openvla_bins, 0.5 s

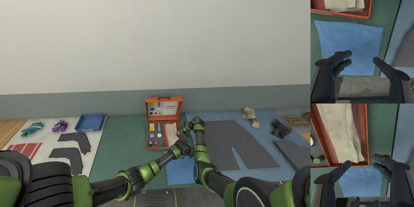R 246 298 942, -4 68 74, 100 -1 6, 50, tips 0 -34 145, 12 33 147, -12 33 147. L 255 422 831, 7 66 75, 100 -8 -2, 50, tips 0 34 146, 12 -33 147, -12 -33 147. Base. Camera 1022, 0 -67 -74

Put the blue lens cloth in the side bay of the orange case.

115 182 115 128 129 124 101 128 128 128 128 128 128 128 128 128 116 182 115 128 127 129 100 128 128 128 128 128 128 128 128 128 128 128 128
